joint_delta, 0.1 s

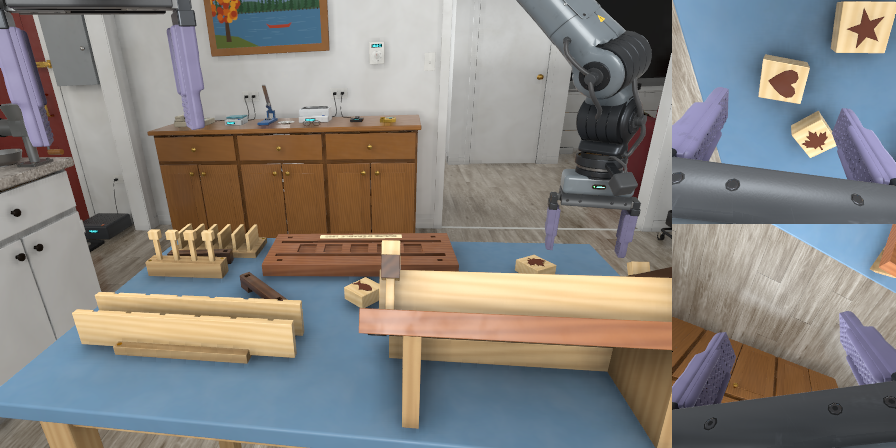R joints 123 -7 -122 116 -44 15 -149, 317 46 1227, 0 0 -100, 0 100 0, 94. L joints 52 72 -108 55 -37 18 -145, 294 697 951, 0 0 -100, -75 -66 0, 94. Torso joints 766. Base. Camera 680 42 1263, -83 41 -37, 46 89 -5

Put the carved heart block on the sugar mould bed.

L485483500478513509505480 B500500500
